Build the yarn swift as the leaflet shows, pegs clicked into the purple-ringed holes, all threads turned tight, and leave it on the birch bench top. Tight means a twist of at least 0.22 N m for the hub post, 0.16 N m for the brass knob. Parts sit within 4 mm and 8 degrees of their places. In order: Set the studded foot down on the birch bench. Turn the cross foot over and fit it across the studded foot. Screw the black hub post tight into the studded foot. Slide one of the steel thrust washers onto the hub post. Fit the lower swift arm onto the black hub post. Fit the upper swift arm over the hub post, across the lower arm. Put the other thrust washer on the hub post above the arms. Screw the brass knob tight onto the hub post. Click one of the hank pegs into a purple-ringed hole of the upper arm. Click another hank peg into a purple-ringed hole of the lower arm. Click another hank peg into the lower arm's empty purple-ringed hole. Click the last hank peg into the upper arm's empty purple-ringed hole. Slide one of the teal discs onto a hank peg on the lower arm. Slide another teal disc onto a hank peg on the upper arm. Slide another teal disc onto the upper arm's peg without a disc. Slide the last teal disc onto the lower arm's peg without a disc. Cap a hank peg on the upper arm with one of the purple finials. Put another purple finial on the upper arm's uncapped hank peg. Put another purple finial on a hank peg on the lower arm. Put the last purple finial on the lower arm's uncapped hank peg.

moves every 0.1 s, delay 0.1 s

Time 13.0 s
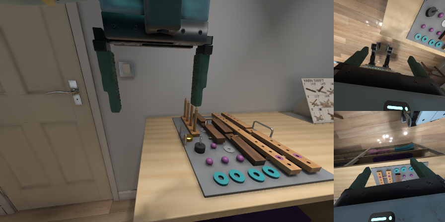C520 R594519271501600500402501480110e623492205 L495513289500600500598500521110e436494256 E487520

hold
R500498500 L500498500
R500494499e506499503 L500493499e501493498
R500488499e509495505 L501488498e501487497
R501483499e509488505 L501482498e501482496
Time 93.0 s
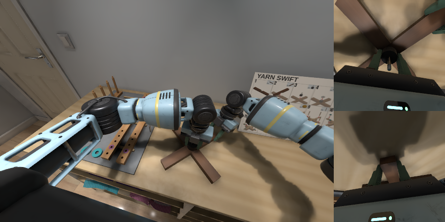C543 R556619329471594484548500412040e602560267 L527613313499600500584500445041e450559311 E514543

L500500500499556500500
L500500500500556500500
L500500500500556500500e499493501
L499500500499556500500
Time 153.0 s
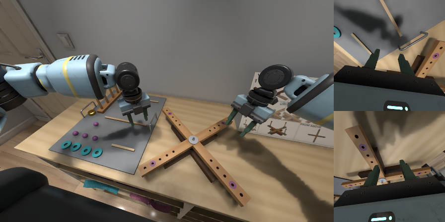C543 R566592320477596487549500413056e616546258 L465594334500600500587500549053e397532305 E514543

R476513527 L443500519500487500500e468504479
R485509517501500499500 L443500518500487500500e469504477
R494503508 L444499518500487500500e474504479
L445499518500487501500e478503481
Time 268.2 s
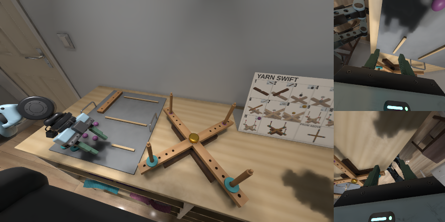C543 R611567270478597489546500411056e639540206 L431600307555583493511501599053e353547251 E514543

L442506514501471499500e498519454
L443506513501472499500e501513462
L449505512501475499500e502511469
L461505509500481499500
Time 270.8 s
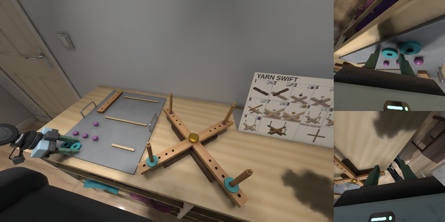C543 R611567270478597489546500411056e639540206 L395617316551581528451501587053e352557227 E514543

L500501500500500500460
L500501500500500500490
L500501499500500500490
L500501499500500500490
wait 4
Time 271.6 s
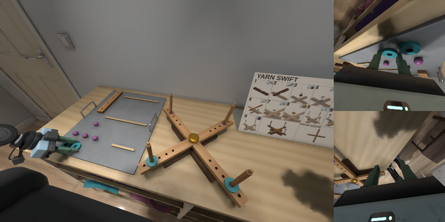C543 R611567270478597489546500411056e639540206 L395617316552581529451501587041e352557226 E514543

L506489501
L515478502499502500500
L532476505500505500500
L548481507500507500500e498492525
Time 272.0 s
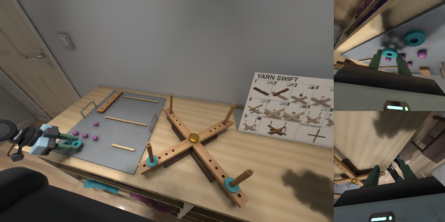C543 R611567270479597489546500411056e639540206 L402611317552581527453501589041e351555230 E514543

L555484508500507500500e500491535
L555484508500507500500e501488538
L555485508500507500500
L555485508500508499500
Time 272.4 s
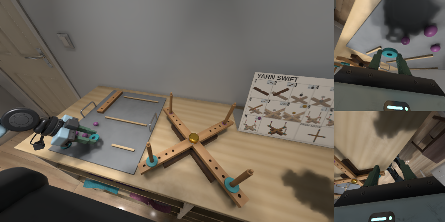C543 R611566269479597489546500411056e639539206 L422604320554581522462501592041e351551241 E514543

L555485508501508499500
L555484508501507500500
L555484508500507500500
L554484507500508499500e524477550
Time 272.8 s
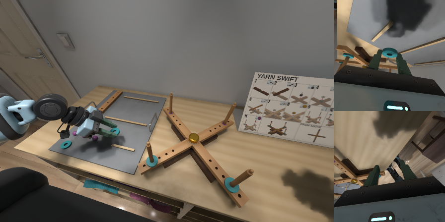C543 R611566269479597489546500411056e639539206 L446598323556581516472500596041e356543262 E514543

L554485508500507499500e529475546
L554485508500507500500e534477546
L554485508500507500500e538480543
L554483508501508499500e541482539
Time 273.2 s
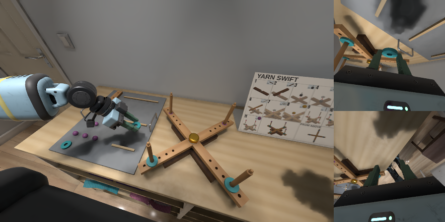C543 R611566270479597489546500411056e639540206 L473591327558581508485501599041e374531287 E514543

L554484508501508499500e543482535
L554485508500507500500e545485532
L554485508500507500500
L554485507500507500500
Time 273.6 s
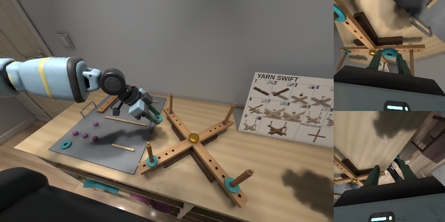C543 R611566269479597489546500411056e639539206 L496584330559581502496501600041e394524301 E514543

L554484507501507499500
L554485508501507499500e549495518
L553485508500507499500e551496515
L553485508500507500500
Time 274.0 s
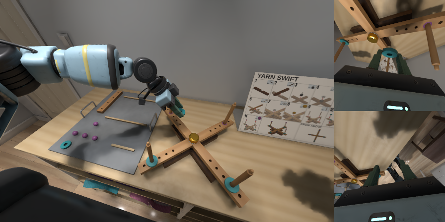C543 R611566269479597489546500411056e639539206 L520577333559581495507500600041e415522310 E514543

L554485508500507500500
L554485508501507500500
L554484508501507499500
L552485508500507499500
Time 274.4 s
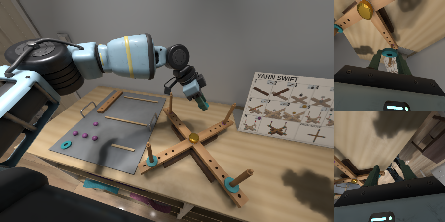C543 R611566270479597489546500411056e639540206 L543571336558581489518500598041e440525312 E514543

L545488507500506500500e556503492
L535490506501504500500
L523492505501503500500
L513496503
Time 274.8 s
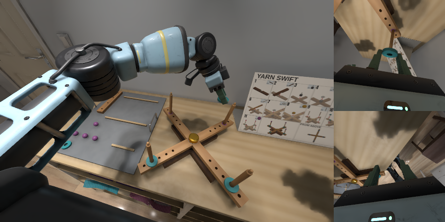C543 R611567270479597489546500411056e639540206 L558567339557581485525500597041e458526309 E514543

L506498502
hold
hold
hold
hold
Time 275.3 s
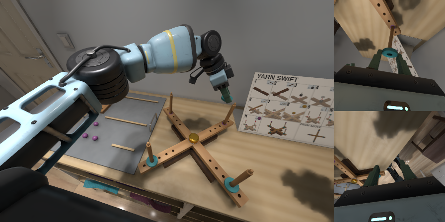C543 R611567270479597489546500411056e639540206 L560566339557581485526500597041e464527307 E514543

L510502498
L520504495
L524506494
L520507496
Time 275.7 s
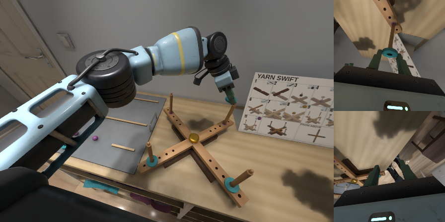C543 R611567270479597489546500411056e639540206 L566567338557581484526500597041e468528305 E514543

L511509498
L503511500
L499512501
L500512500
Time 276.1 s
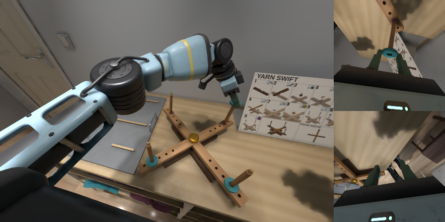C543 R611567270479597489546500411056e639540206 L570571337557581485526500597041e475531303 E514543

L500507500
L500502500
hold
hold
L500512500
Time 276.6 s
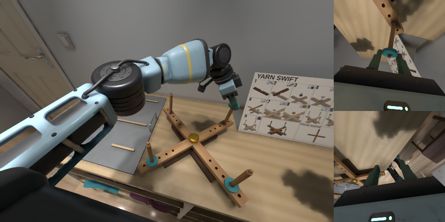C543 R611567270479597489546500411056e639540206 L570574337557581485526500597041e474532303 E514543

L500524500
L500534500e498515503
L500536500e499516502
L500536500e500519501
